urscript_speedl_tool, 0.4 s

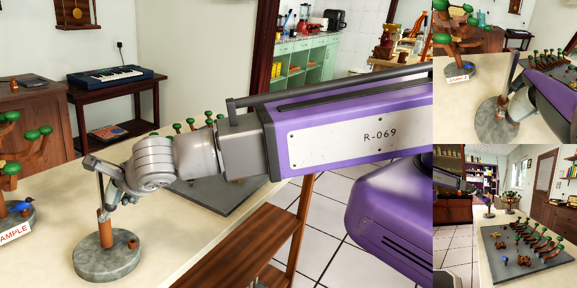R -205 411 539, -46 88 -7, -16 0 99, 2, tips 15 31 122, 16 63 122, 7 33 70, -8 28 64, -17 31 56. Base. Camera 531, 2 42 91, 100 -5 0

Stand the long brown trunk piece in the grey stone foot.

speedl(in_tool([-0.009, 0.000, 0.015, 0.00, 0.00, 0.00]), a=5)
rq_move(255)
set_thumb([-0.004, -0.040, 0.014])
set_index([-0.006, 0.040, 0.011])
set_middle([0.000, 0.000, 0.000])
set_ring([0.000, 0.000, 0.003])
set_little([0.000, 0.000, 0.000])
set_base([0.000, 0.000, 0.000])
